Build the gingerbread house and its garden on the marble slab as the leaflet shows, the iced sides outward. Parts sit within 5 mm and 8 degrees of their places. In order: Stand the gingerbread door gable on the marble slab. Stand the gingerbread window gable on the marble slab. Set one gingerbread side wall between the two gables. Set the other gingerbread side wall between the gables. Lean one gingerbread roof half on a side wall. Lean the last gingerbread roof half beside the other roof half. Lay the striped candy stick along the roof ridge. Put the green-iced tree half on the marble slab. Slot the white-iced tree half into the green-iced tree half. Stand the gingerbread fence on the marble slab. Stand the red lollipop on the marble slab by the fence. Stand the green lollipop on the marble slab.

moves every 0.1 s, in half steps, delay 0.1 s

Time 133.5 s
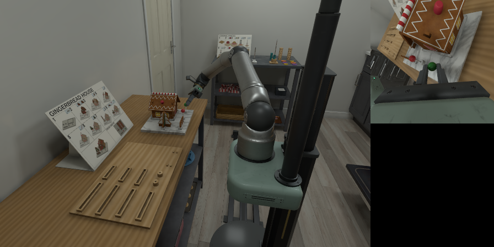C528 R497640571446562443471550582027e563559533

hold
hold
hold
hold
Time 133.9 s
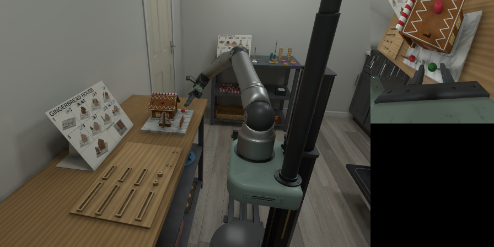C528 R497640571446562443471550582041e563559533

hold
R506492508
R513484514
R519476513505502497500
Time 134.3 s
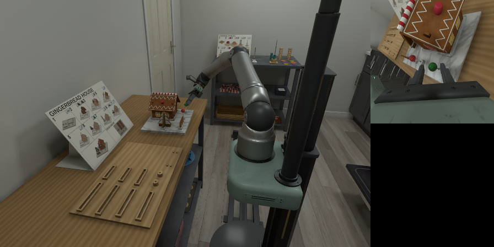C528 R499638573446562443471550582041e564559533

R521468505508502492500
R519460488516504485500
R518458471522506477500
R523444456531508467500
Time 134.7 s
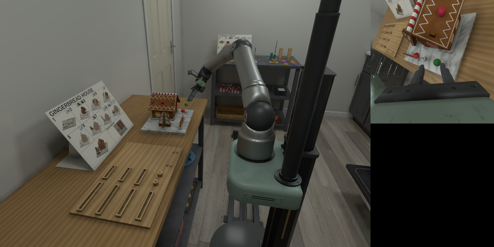C528 R503631572450571451477544587041e565551529

R527434449537510460500
R531426444540512456500
R531424444538512456500
R530426448534510457500
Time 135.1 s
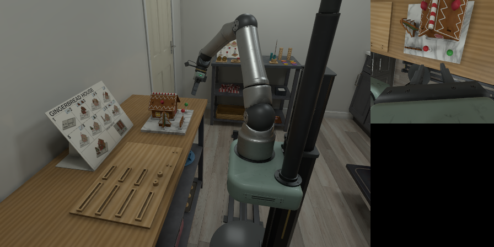C528 R509617560472593478496522597041e561523504

R528434455529508460500
R521442466522506469500
R514452477516504479540
R507462487507502487540
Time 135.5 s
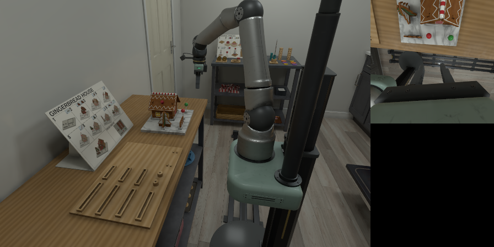C528 R514602551496600499505501600041e557511480

R501470496501500494540
R500484500499500498533
R500496500
hold
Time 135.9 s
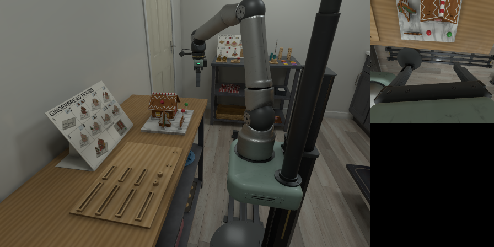C528 R515597550500600501505499600110e557509475

hold
hold
hold
hold
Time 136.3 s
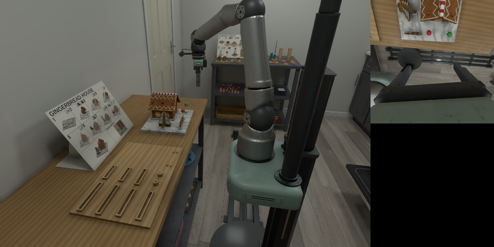C528 R515597550500600500505500600110e557509475

hold
hold
hold
hold
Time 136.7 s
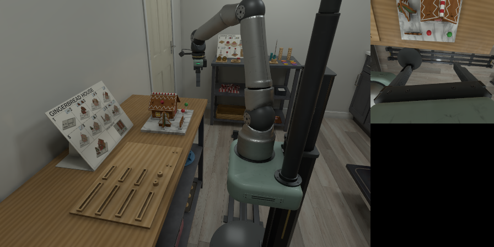C528 R515597550500600500505500600110e557509475

done
